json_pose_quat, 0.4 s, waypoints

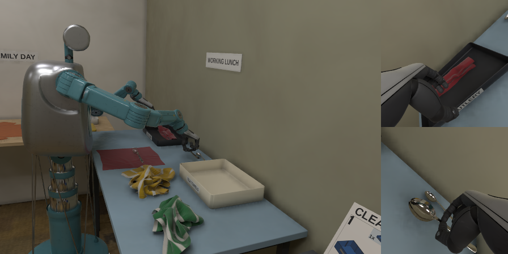R 627 -212 44, 0 0 -100, 100 -2 0, 0, tips 18 37 106, 20 51 108, 7 44 65. L 505 231 134, 0 0 -100, -100 0 0, 46, tips 15 -16 124, 21 -78 126, 4 -77 125. Base. Camera 29 -1568 551, 39 89 -24, 92 -39 5
{"right": {"position": [0.627, -0.212, 0.044], "rotation": [0.001, 0.716, 0.699, 0.002], "gripper": 0.000, "thumb": [0.018, 0.037, 0.106], "index": [0.020, 0.051, 0.108], "middle": [0.007, 0.044, 0.065]}, "left": {"position": [0.505, 0.231, 0.134], "rotation": [0.002, -0.708, 0.706, 0.000], "gripper": 0.046, "thumb": [0.015, -0.016, 0.124], "index": [0.021, -0.078, 0.126], "middle": [0.004, -0.077, 0.125]}, "base": [0.000, 0.000, 0.000]}

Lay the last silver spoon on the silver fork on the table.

{"right": {"position": [0.493, -0.137, 0.052], "rotation": [0.001, 0.715, 0.699, 0.001], "thumb": [0.018, 0.040, 0.104], "index": [0.020, 0.048, 0.106], "middle": [0.007, 0.045, 0.065]}, "left": {"index": [0.021, -0.078, 0.125]}}
